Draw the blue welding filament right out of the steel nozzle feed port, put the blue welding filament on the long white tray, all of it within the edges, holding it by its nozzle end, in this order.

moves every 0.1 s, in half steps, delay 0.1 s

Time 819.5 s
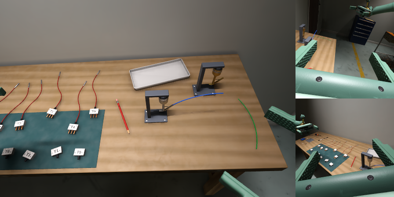C554 R531562277429508569569495572110e532519191 L414575301600507494494495400110e365527247

hold
B502500505
B505500516
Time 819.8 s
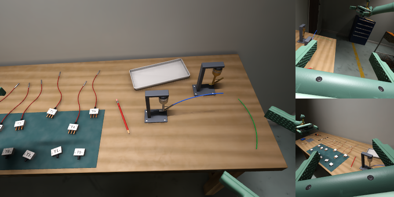C554 R531562277428508569569494572110e532519191 L414575301600507494494495400110e365527247

B510500532
B516500547
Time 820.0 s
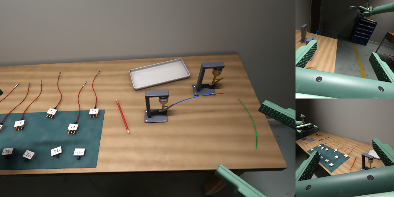C554 R529562281426508567567494574110e533519194 L412575301600507497497495400110e365527247

B520500559
R499500504 B523500568
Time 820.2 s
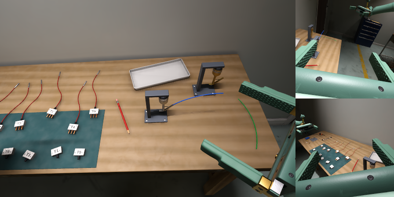C554 R524562292422508562561494579110e534519204 L406575303600507504505495400110e363528245

B524500572
B524500573
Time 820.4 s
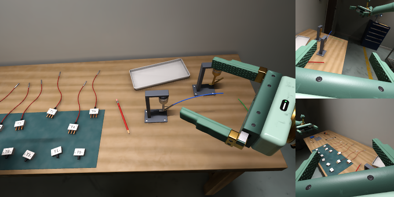C554 R516562306416508553553495585110e535519218 L398575305599507514515495401110e361527243

B522500567
B520500559
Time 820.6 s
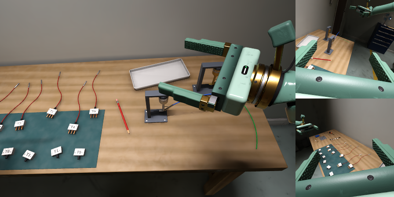C554 R507562319411508544544495590110e535519234 L389575306597507524525495403110e359527240

B516500548
B511500533
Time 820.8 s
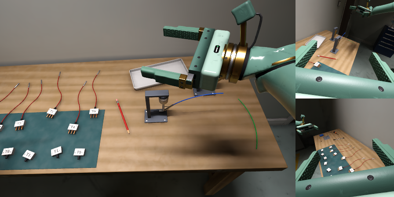C554 R499562328407508537536495593110e534519247 L382575306594507532533495406110e358527238

B506500517
hold
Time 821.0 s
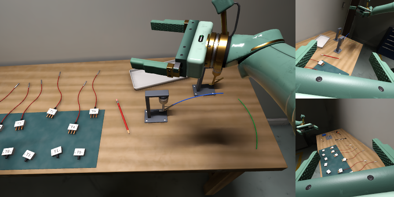C554 R494562333406508533532495594110e532519255 L379575306593507536536494407110e357527236

hold
L501498498
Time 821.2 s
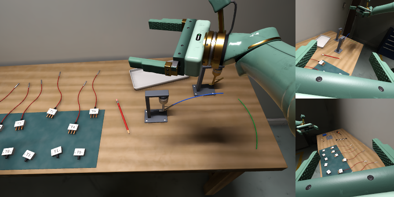C554 R494562333406508533532495595110e532519256 L378575306593507536537495407110e357527236

hold
hold
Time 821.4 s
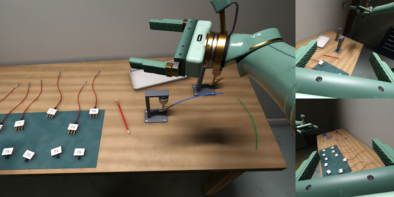C554 R494562333406508533532494594110e532519256 L379575305593507536537495407110e357527236

hold
hold
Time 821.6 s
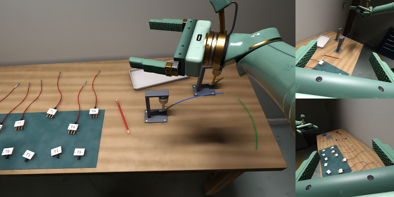C554 R494562333406508533532495594110e532519256 L378575306593507536537495407110e357528236

hold
hold
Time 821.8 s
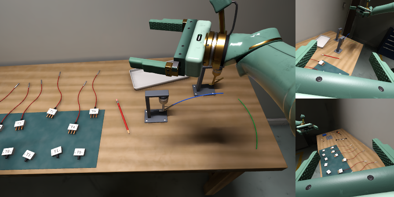C554 R494562333406508533532494594110e532519256 L379575305593507536537495407110e357528236

hold
Re503506495 Le502508493
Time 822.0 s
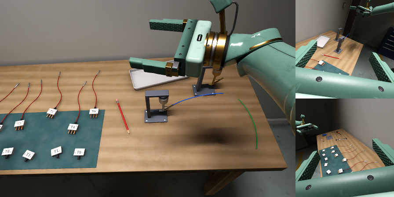C554 R494562333406508533532494594110e532519256 L379575305593507536537495407110e357528236

R500498500 L500498500
Re504512491 Le503518487
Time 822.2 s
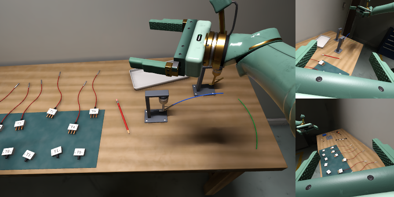C554 R494562333406508533532495594110e532519256 L379575306593507536537495407110e357528236

Re504514491 Le502518485
Re505516488 Le501522483
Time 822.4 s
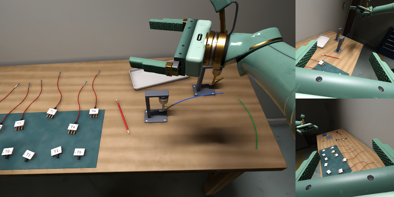C554 R494562333406508533532495594110e532520255 L379575305593508536537495407110e357529234

Re507516488 Le502522485
R499498498e507518488 Le501526483
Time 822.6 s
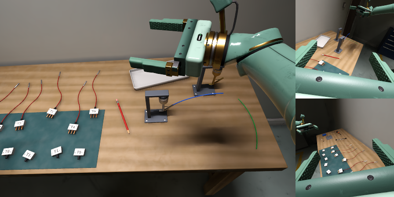C554 R494562333406508533532494594110e533522254 L379575305593508536537495407110e357532233

Re507520488 Le501528483
Re507522488 Le501530481
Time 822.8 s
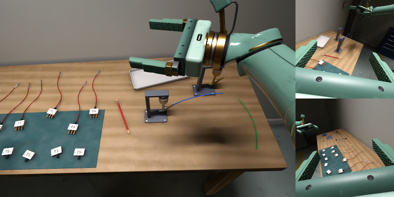C554 R494562333406508533532494594110e534524252 L379575306593508536537495407110e358534231

Re507524488 Le499532482
Re507528488 L498498501e499534482
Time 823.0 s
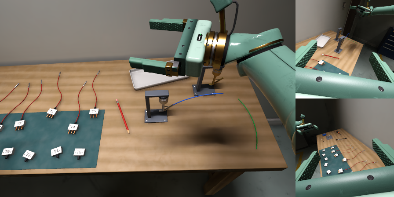C554 R494562333406508533532495594110e534526251 L379575305593508536537495407110e358537229

Re507528488 Le499536482
Re507530488 Le497536482
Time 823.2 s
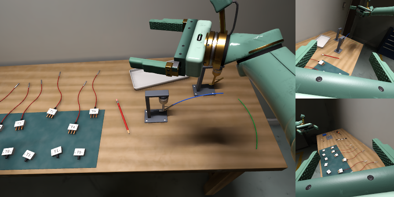C554 R494562333406508533532494594110e535529250 L379575306593508536537495407110e358541227

Re507532488 Le497538482
R499498498e509534487 Le497540482
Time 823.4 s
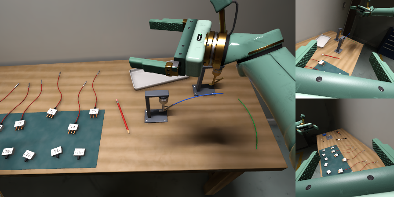C554 R494562333406508533533494594110e536532248 L379575306593508536537495407110e357545225

Re509534489 Le496542485
Re509534489 Le494542485
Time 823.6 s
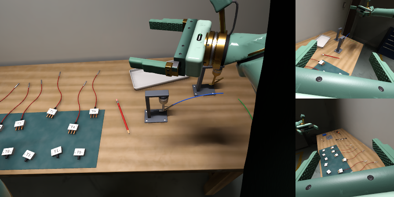C554 R494562333406508533533494594110e537535247 L379575306593508536537495407110e357549223

Re508536492 Le494542485
Re508536492 Le492542488
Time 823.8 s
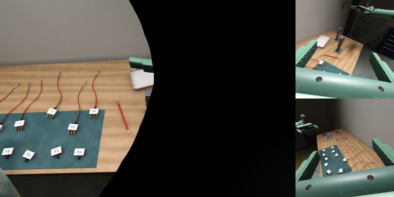C554 R494562333406508533533494594110e538539246 L379575306593508536536495407110e356553222

Re509536493 L498498501e492542488
Re507538494 Le491542490
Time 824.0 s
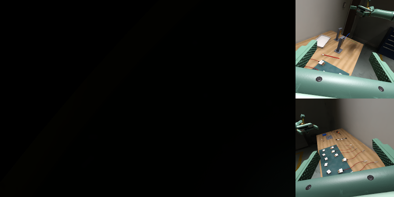C554 R494562333406508533533494594110e539542245 L379575306593508536536495407110e356558220

Re507536494 Le491540490
Re507534496 Le492540492
